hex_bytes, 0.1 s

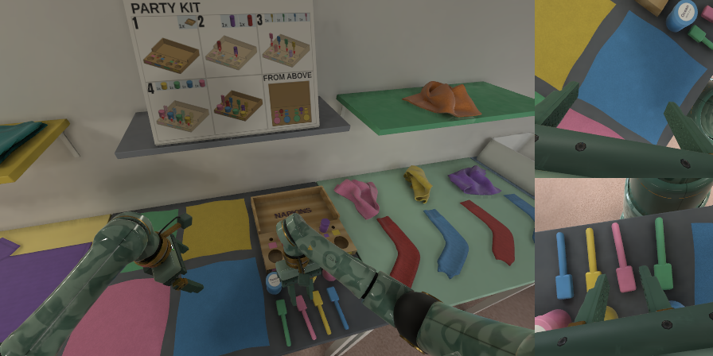R 96 649 222, 14 89 -43, -95 0 -31, 39. L -198 538 255, 29 94 18, 53 -1 -85, 110. Base. Head -12 42. Camera 709, 0 67 74, 100 0 0

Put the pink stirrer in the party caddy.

7D0804858800800800A44800800800800800800000800800800800800
